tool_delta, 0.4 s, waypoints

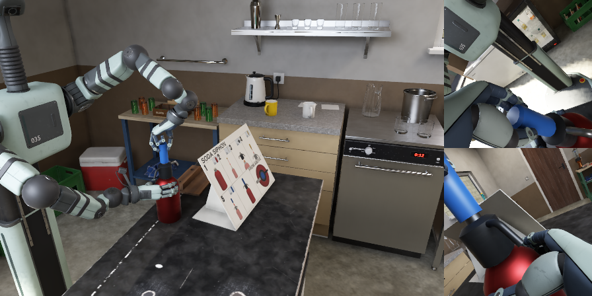R -229 630 1130, 41 14 90, 91 0 -42, 75, tips 14 -2 105, 19 82 105, 5 89 105, -9 91 102. L -224 489 1134, -1 100 0, 100 1 9, 22, tips 12 -21 105, 20 -56 106, 4 -54 105, -9 -37 47. Base. Camera 788, -1 40 92, 100 2 0

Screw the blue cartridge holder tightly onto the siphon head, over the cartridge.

R495500498500499500485t494534497i497486501m500490501r501489503 L500501502500500500485t502477492i498513496m500510496r500500500 B500500500
